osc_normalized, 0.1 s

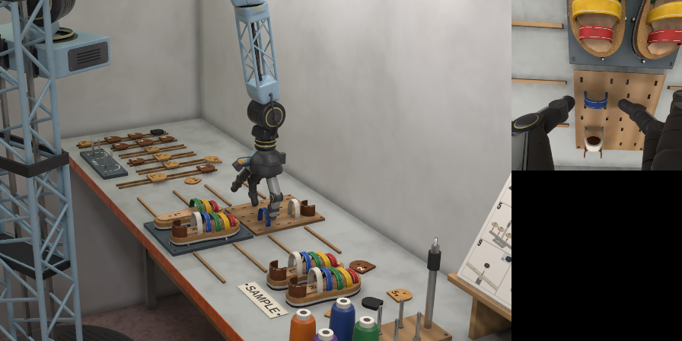R 397 -477 65, -1 1 -100, 42 91 1, 77, tips 0 -51 175, 30 125 157, 0 49 178, -30 125 157. Base. Camera -1354 -1748 1020, 75 56 -36, 60 -80 1

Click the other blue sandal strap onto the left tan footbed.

[0.002, -0.001, -0.046, 0.000, 0.000, 0.000, -0.02, 0.000, 0.000, 0.000, 0.000, 0.000, 0.000, 0.000, 0.000, 0.000, 0.000, 0.000, 0.000, 0.000, 0.000, 0.000]
